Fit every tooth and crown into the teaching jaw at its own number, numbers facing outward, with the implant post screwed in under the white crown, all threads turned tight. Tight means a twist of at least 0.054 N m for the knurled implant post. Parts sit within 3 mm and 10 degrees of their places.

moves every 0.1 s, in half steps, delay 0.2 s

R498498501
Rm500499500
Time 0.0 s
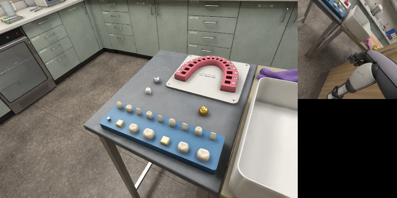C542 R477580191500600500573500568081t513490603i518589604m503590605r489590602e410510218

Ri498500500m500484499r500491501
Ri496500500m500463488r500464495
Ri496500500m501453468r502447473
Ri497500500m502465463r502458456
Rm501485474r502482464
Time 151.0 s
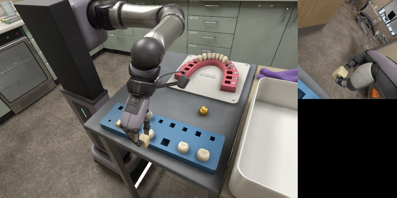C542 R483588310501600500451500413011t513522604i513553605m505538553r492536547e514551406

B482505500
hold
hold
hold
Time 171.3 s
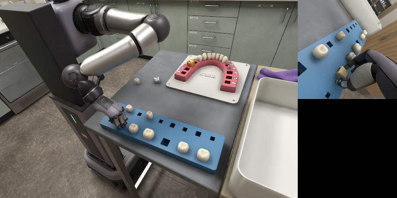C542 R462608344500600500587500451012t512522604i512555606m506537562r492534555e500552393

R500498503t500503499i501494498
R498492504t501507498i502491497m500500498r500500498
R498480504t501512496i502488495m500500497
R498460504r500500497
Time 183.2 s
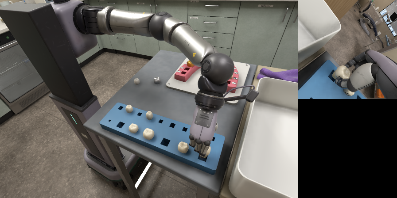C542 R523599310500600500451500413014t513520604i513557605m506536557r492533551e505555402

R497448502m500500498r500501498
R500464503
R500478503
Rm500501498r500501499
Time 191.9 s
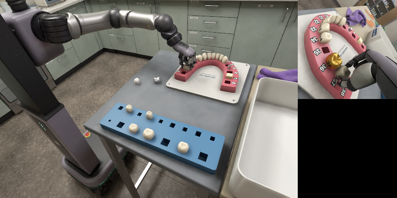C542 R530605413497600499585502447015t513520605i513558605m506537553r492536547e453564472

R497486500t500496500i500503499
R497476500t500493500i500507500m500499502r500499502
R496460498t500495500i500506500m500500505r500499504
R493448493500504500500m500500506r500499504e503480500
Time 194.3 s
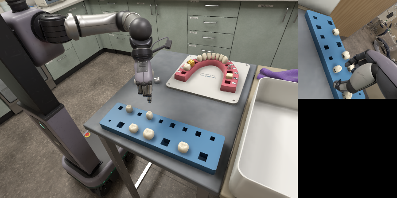C542 R489593356500600501490501401027t513512605i513566606m506537562r492534556e468562450

R441530426499544498500
R448544436498540501500
R465556456498528501500
R481558477498516501500
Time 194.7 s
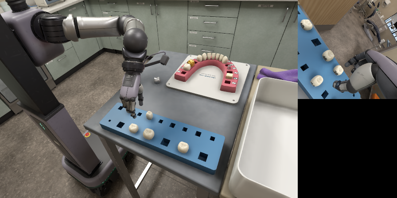C542 R478595343500600501462501407027t513512605i513566606m506537562r492534556e471563438

R493550493499506498500
R497538500
hold
R498508501
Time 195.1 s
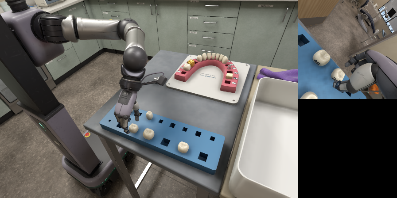C542 R474604337500600500451500413027t513512605i513566606m506537562r492534556e471565432

hold
hold
hold
hold
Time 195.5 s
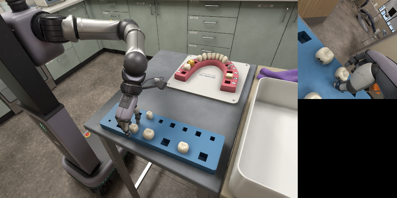C542 R474607337500600500451500413027t513512605i513566606m506537562r492534556e471566432

hold
R500500503
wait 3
R498498504t500504500i500496500
R498500504t500505500i500495500
R498500504t500505500i500494500
Rt500505500i500494500
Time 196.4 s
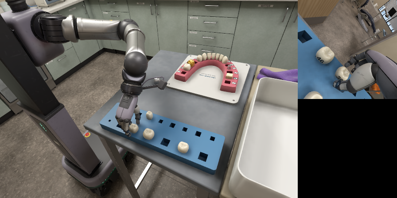C542 R474608337500600500451500413024t513514605i513565606m506537562r492534556e471566432

Rt500505500i500494500
Rt500505500i500494500
Rt500505500
Rt499504499i500495499
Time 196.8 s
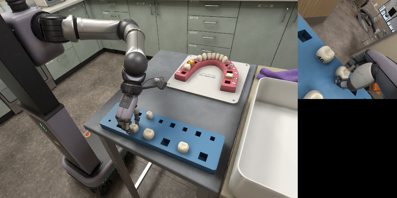C542 R474608337500600500451500413015t513519605i513558606m506537562r492534556e471566433

R498490501t500508498i501491497m500500498r500500498
R498480501t501512497i502487496m500500497e500500497
R498462501t501512497r500500497e501498494
R500446503t501513497i502488497m500500497
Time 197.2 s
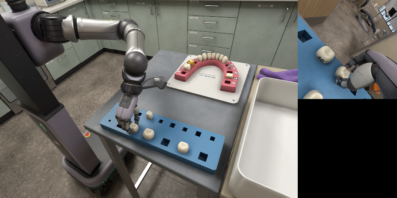C542 R474607337500600500451500413014t513520605i513556605m506537561r492534555e471566433

R505430511500494500500r500500498
R514422524501484502500m500500497r500500498
R527428542500472500500
R539440558500462500500m500500497r500500498e492490552
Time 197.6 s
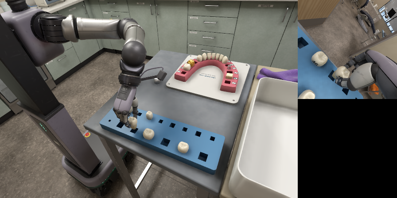C542 R475598338500600500452500412013t513521605i513556606m506537557r492534552e471565433

R549456570500454500500
R554470577500452500500m500500498r500500498
R556484580500450500500
R557492582500450500500e477498568
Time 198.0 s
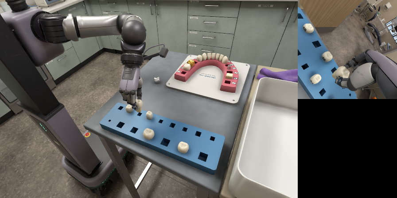C542 R482589347500600500473500404013t513521605i513556606m506537554r492534550e471562440

R557496582500450500500t502513497m500501499r500501499
R557498582500450500500
R557498582502450499500e473496556
R556498580502450499500
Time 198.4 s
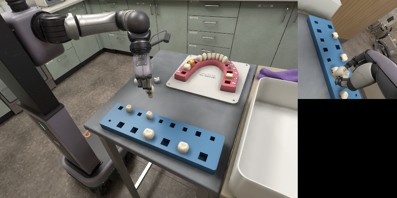C542 R491588361500600500501500400014t513521605i513556606m506538553r492534548e467561452

R556498580500450500500r499501499
R556498580500450500500
R557498582500450500500e474494540
R557498582502450499500e477496533
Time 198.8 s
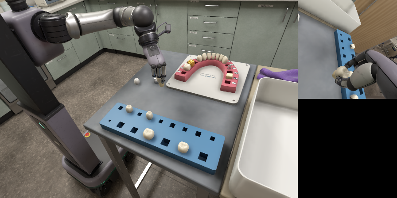C542 R501588374500600500530500405014t513521605i513556606m506538553r491535547e462560461

R556498580502450499500e479496529
R556498580502450499500e481492525
R556500580500450500500e483494521
R556504580500452500500
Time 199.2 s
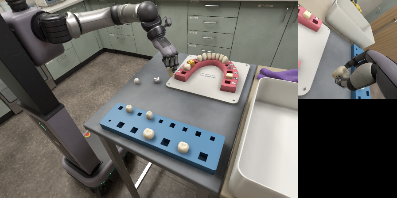C542 R511588388500600500556500417014t513521605i513556606m506538553r491536547e458559467

R556510580500460500500
R552520574502470499500
R537534552e490514510
R518546529500492497500e490526507
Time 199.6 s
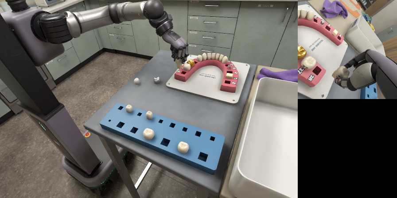C542 R521589401499600500576500435014t513521605i513556606m506538553r491536547e455558471

R505544511e494530502
R500536503
hold
R497508500
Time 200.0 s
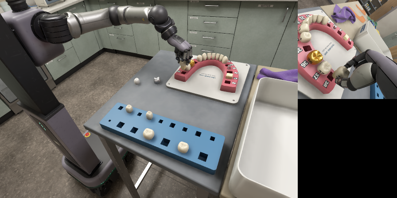C542 R525596407500600500579500439014t513521605i513556606m506538553r491536547e454561472

R497502500500500500500
hold
R497498500
hold
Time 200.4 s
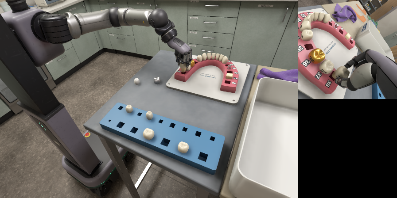C542 R525598407500600500579500439014t513521605i513556606m506538553r491536547e453562472

hold
hold
R497496500
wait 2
R499498498500500503500
R500500497501498504500
R500502497500498507500
R500504497500498507500
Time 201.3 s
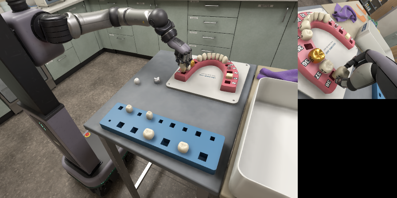C542 R525598406500600500579500439014t513521605i513556606m506538553r491536547e454562472

R499506498
R499510498
R497516500
R497520500
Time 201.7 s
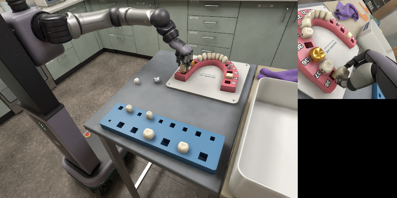C542 R525599406496600500580503440014t513521605i513556606m506538553r491536547e455562471

R498522501
R497524500
R497520500
R497516500
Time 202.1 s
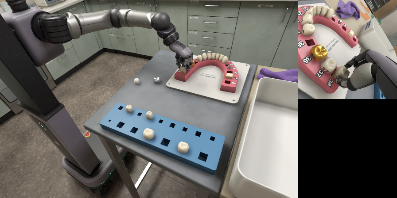C542 R525602406496600500580503440014t514521605i513556606m506538553r491536547e455563471

R498510501
Re499510498
hold
hold
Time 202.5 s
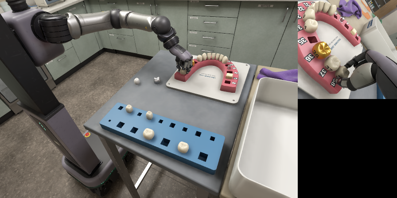C542 R525605406496600500580503440014t514521605i513556606m506538553r491536547e454564471

hold
R497500500t501510498i500491498r500501500
R497498500t500503499i500497499r500501500
R497496500t500499500i500501500r500499500
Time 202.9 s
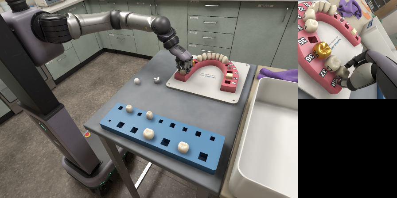C542 R525605406496600500580503440014t514521605i513556606m506538553r491536547e454565471

R497494500t500498500i501502500r500499500
R497486500t500497500i501503500
R497476500t500496500i500504500
R496460498t500495500i500506500m500499504r500499504
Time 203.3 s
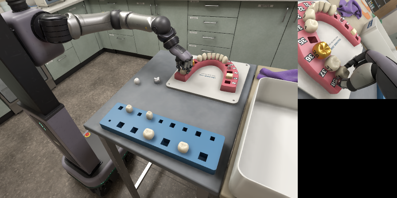C542 R525605406496600500580503440017t514519605i513558606m506538553r491535547e454565471

R492450496500502500500t499497500i499504500m500498506r501498505
R479446483500510500500m500499506r501499506e504480499
R461454469500520500500m499500505r500500505e500490503
R446464457500532500500m499500504e500498500
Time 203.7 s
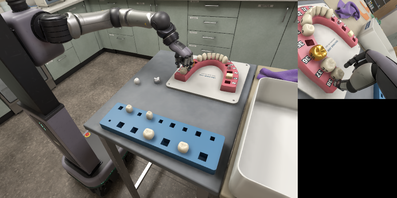C542 R525600405496600500580503440023t514515605i513563606m506537556r491534550e455562471

R440476452502540499500
R436484450499546498500
R436490450499548498500
R436494450499548498500e500514497
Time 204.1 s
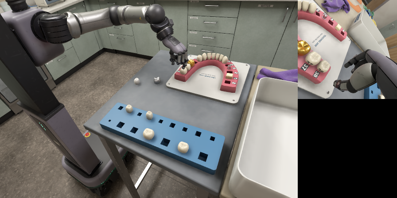C542 R517593399496600501570503428023t513514605i513564606m505536562r491534555e455560471

R434496448499548498500
R434498448499550498500
R434498448500550500500
R434498448500550500500e511512485
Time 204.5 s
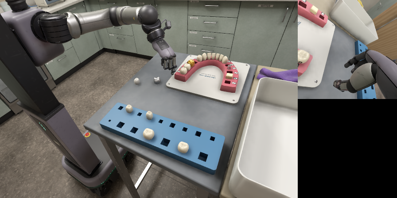C542 R507592391498600502547503412023t513514605i513564606m505536562r491534555e455562471

R434498448498548501500e513516481
R434498448497548500500e514516478
R434498448497548500500e516514477
R436500450499550498500e520510469
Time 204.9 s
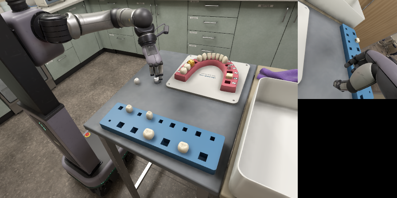C542 R496592382499600502520502402023t513514605i513564606m505536562r491534555e456563469

R434500448499550498500e521510468
R436502450498550501500e522510465
R436504450498548501500e522510462
R436510450498548501500e521512461
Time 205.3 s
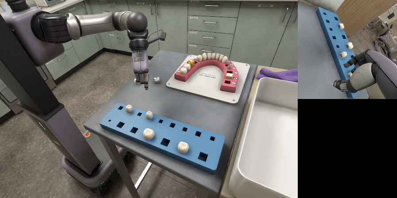C542 R486592373500600501492501400023t513514605i513564606m505536562r491534555e459565464

R437516452497546500500e520512459
R442530455497540500500e515518462
R452542463497532500500e511518468
R466552475500520500500e505520479
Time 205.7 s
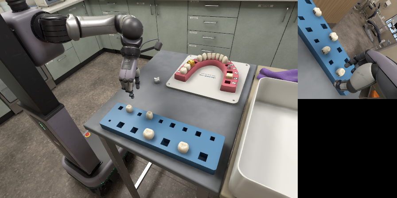C542 R475594365500600501464501407024t513514605i513564606m505536562r491534555e463567458

R481556487e499522491
R490550497500504500500
R497538500
hold
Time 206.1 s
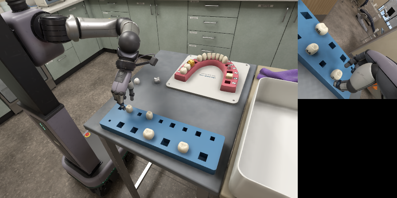C542 R469602360500600500451500413024t513514605i513564606m505536562r491534555e464570454

R498508501
hold
hold
hold
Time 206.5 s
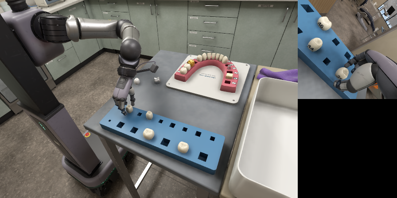C542 R469607359500600500451500413024t513514605i513564606m505536562r491534555e464572454

hold
hold
R498500501
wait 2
R500500503t500506500i500494500
R500502503
Rt500506500i500494500
Rt500505500i500493500
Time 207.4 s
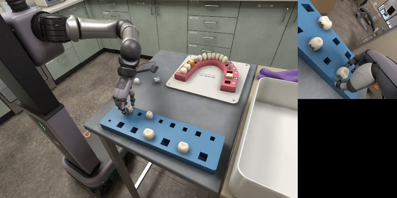C542 R469608360500600500451500413019t513517605i513561606m505536562r491534555e464572454

Rt500505500i500493500
R498500501t499505500i500493500
Rt500503499i500495499
R498498501t500507498i501492497m500500499r500500499
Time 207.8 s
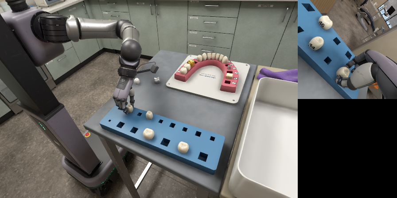C542 R469608360500600500451500413012t513522605i513555606m505536562r491534555e463572454

R498490501t501512496i502488495m500500497r500500497
R498480501i502488496
R498460501m500500497
R501442502500498500500m500500497r500500498
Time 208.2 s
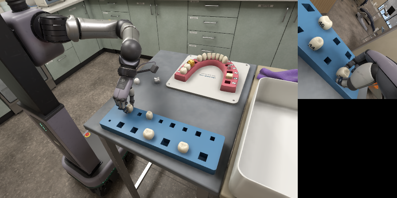C542 R469607360500600500451500413010t513522605i513554605m505536560r491534553e463572454

R511426512500494500500r500500498e506478501
R526416526500486500500m500500497r500500498e499480513
R550422548500474500500e491478529
R573436569500464500500m500500498r500501498e481480545
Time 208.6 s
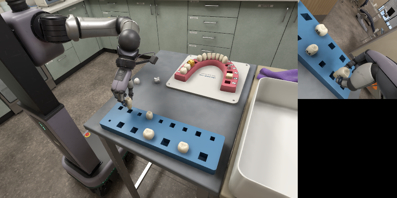C542 R470598361500600500452500412010t513523604i513554605m505536557r491534551e464568454

R591460585500456500500m500500498e472486554
R600478594500452500500e466494556
R604490596500450500500m500501498r500501498e467492550
R604496596500450500500e468494545
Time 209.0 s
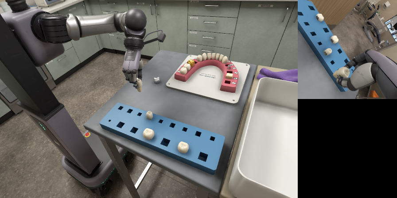C542 R482588372500600500471500404010t513523604i513554605m505537554r491535549e462565460

R604498596502450499500e474494536
R604498596502450499500e476492532
R604498596502450499500e483494521
R604498596500450500500
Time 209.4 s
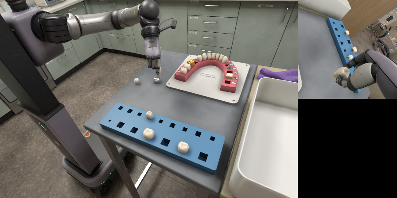C542 R500588388500600500500500400011t513523604i513554605m505537553r491536547e456565468

R604498596499450498500
R604498596500450497500e497484507
R601500595500450497500e504486499
R600502594502454499500e510490490
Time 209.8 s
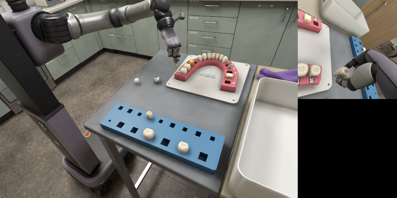C542 R518588404499600499529500404011t513523604i513554605m505537553r491536547e454563472

R592510587502462499500e516492484
R582518575502472499500e521496478
R556534551e515506482
R531546530e506518488
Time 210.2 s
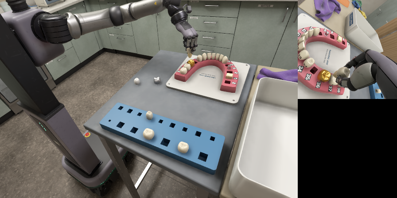C542 R535589419499600500552500414011t513523604i513554605m505537553r491536547e455561471

R511546512e500526493
R502536503e498520497
R497522500
hold
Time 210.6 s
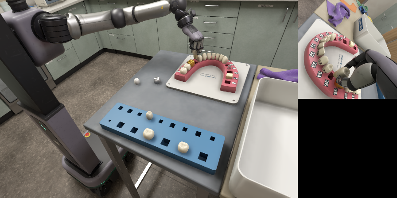C542 R541596424500600500556500417011t513523604i513554605m505537553r491536547e457563469

hold
R497498500
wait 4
R497496500
hold
hold
R498500497502496503500
R499502496506494505500
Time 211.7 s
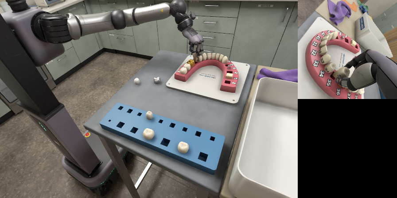C542 R541598424500600500556500417011t513523604i513554605m505537553r491536547e456564469

R499506496506494505500
R498510497
R496516498501498502500
R497520500
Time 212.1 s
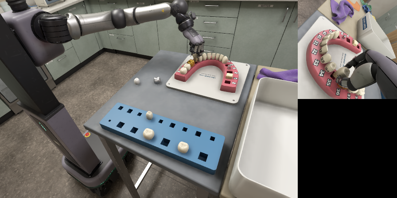C542 R541599424497600503558504419011t513523604i513554605m505537553r491536547e457563468

R497522500
R497522500
R497522500
R497518500
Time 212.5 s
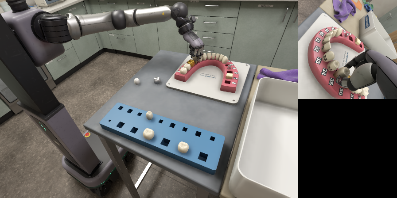C542 R541602424497600503558504419011t513523604i513554605m505537553r491536547e457564467

hold
hold
hold
hold
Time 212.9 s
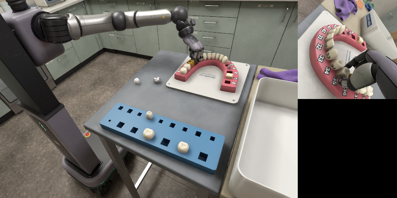C542 R541605424497600503558504419011t513523604i513554605m505537553r491536547e457566467

Rt501506499i501494499
R498496501t500499500i500499500
R498494501t500498500i500501500
R498490501t500497500i500502500
R497484500t500497500i500504500e500502497
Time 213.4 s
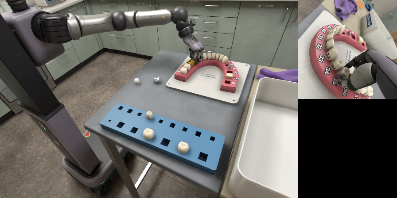C542 R541605424497600503558504419012t513522604i513555606m505537553r491536547e457566467

R497476500t500493500i500508500m500500502r500499502
R494462499t500495500m500500505r500499504
R492452499500498500500r500499504
R477450494500490500500m500500505r500499505
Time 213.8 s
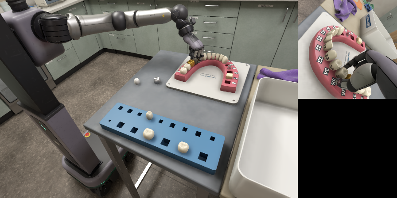C542 R541603424497600503558504419018t513518604i513559606m505537553r491536547e457566467

R461456493500482500500m500500504r500499504
R447466491500470500500m500499504r500499504e471488535
R442476490500462500500r500500502e468488537
R438484488499454498500e468490535
